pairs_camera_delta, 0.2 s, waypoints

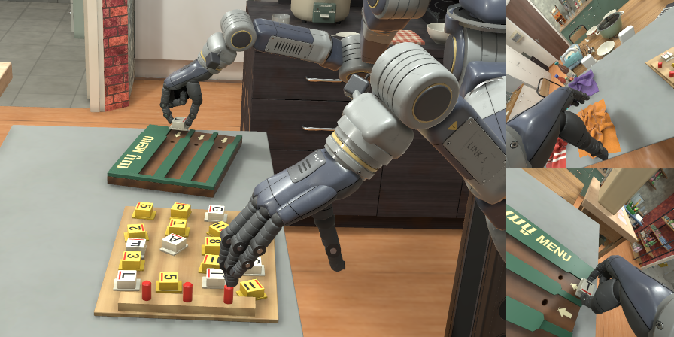R -157 -107 1829, -6 90 42, -98 -14 15, 12, tips 15 29 124, 16 67 125, 7 45 63, -10 43 56, -22 41 51. L 34 102 910, -5 91 41, 99 -1 15, 96, tips 15 12 123, 21 -106 124, 4 -106 125, -13 -107 122, -28 -104 102. Base. Camera 716, 5 -91 -41

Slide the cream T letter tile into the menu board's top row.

R: position x=-1 y=+3 z=-1 rotation rx=-0.4 ry=+0.3 rz=+0.4 grip=-12 thumb thumb_x=+1 thumb_y=+12 thumb_z=-3 index index_x=+2 index_y=-12 index_z=-3 middle middle_x=+0 middle_y=+0 middle_z=+0 ring ring_x=+0 ring_y=-1 ring_z=+0 little little_x=+0 little_y=+0 little_z=+0 | L: position x=+0 y=+0 z=+0 | base forward=+0 left=+0 turn_left=+0.0
